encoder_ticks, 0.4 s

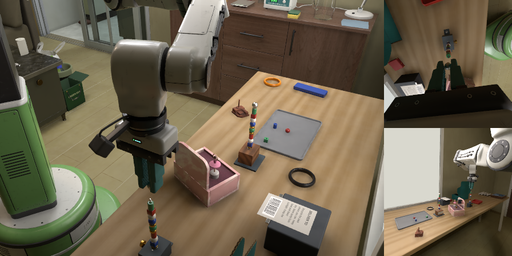R joints 74 100 108 54 -109 -82 -161, 186 -614 989, 0 0 -100, -58 81 0, 15. Torso joints 394. Base. Camera 59 -1052 1413, 36 75 -56, 90 -43 0
2887,3186,3272,2667,812,1116,220,15,394,0,0,2048

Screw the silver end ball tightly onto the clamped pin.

2889,3176,3273,2668,820,1127,215,11,394,0,0,2048
